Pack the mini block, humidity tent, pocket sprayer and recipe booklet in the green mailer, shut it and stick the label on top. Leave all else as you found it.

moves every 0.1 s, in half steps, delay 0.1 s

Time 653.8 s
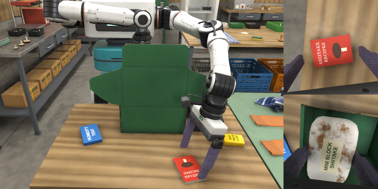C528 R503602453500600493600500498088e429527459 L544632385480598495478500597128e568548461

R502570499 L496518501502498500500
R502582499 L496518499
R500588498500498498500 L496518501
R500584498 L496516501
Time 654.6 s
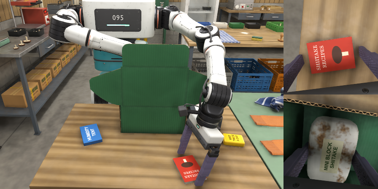C528 R504634452500600494600500499088e432544458 L542640385480598496477500597128e565553460

R500514500498498500508 L498508501
hold
R498500501500500500500
hold
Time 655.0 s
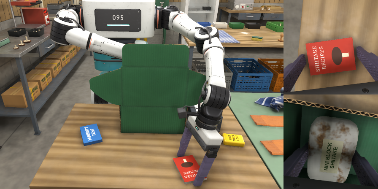C528 R504637452500600493600500500088e432546458 L542641385480598495476500597107e564554460

hold
hold
L500500500500500500494
R500494500 L502496500
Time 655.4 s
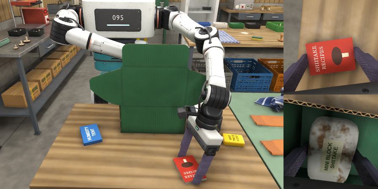C528 R504637453500600493600500500096e432546458 L542641385480598495476499597105e564554460

R501468502 L504480501
R501438504 L510460502501500502500
R500410506e491444502 L531458516504498507500
R500394508 L554466530509496513500
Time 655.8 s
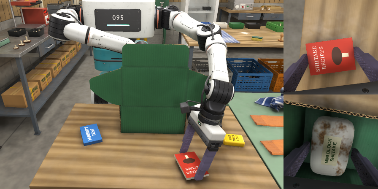C528 R504628453501600493600499499096e431542457 L544635386478598496476498597105e566551460

R500400508 L579470547511494515500
R495416505500498500508 L591468562511494515500e580480543
R470444495493492496500 L592466575511492515500
R442472485484486490500 L588466582511492515500
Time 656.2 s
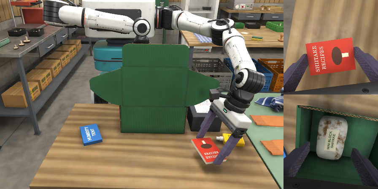C528 R503607454502600492600499501096e428530459 L561629398468595502472489595105e581548468

R411484475478482482500 L579464588509492513500
R391484468473480477500 L567462595509490513500
R383496466471480476500 L550460605508490510500
R385514467468482479500 L533460612504492507500
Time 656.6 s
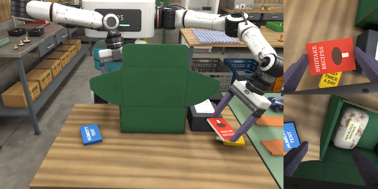C528 R482603448519595475598485517104e401526460 L578621418459591505466480592105e599544485

R393544465469486490500 L506460615501494504500
R404570465471488501500 L480460612498494501500
R418590465473490510500 L452462601497498497500
R432594466475492516500e473552516 L426464588495504495500
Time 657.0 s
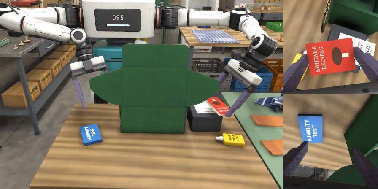C528 R460615440528586457594485531104e370536473 L577612443457590501462481590105e613543513

R455580468479496517500e499542498 L406466569492510492500e506506534
R476558473486498513500e511530488 L396468550490514489500
R489532485e512520493 L387474529491522485500
R497510495497500503500 L382480511491528485500e485466422
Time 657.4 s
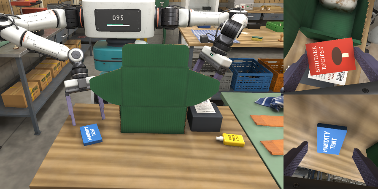C528 R452631435521582447593499536104e368546474 L556605456465594498468490594105e615545525

L382490493492534483500e472450390
L391500481492536483500
L413508478495532488500
L439512480498522493500
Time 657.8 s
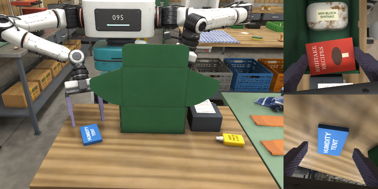C528 R452631434521582446593500536104e368547474 L532603454477597500493498600105e609536503

R500498500 L468508490499512498500
hold
hold
hold
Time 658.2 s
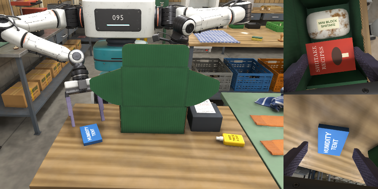C528 R452631434521582446593500536104e368547474 L526605453479598501500499600105e603533492

R501508494 L500524498
R505514489 L500552498
R505518489 L500574498e498520491
R505516489 L500584498498502501500e496520491
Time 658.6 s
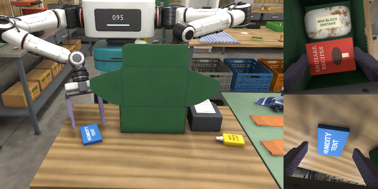C528 R452633433521582446593500536104e369548473 L526612452479598501500499600105e603535492

R505516489 L498590500
R505516489 L500588500498502500500
R505516489 L500574500
R504516491 L500558500
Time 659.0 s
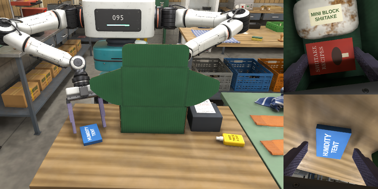C528 R453636430521582446593500536104e371550472 L526632452479598501502500600105e602541489

R504514491 L500542500
R502512490500500500460 L500530500500500500510
R501508494 L500514498500500500508
hold
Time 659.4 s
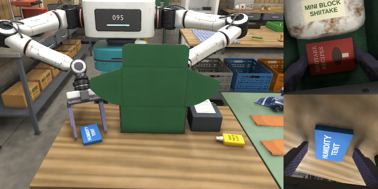C528 R454639428521582447593500536103e372551471 L526640452479598500502500600105e600545486

L500500500
hold
hold
R500496500 L500496500
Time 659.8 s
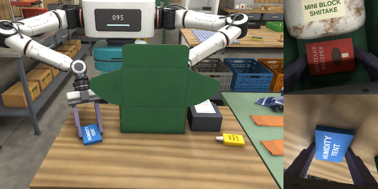C528 R454639428521582447593500536068e373552471 L526640452479598500502500600113e600546486

R500478500 L500470500
R496456499500502500500 L500436500
R477442500500510500500 L500408500e513462520
R454436501500518500500 L500392500e510454519
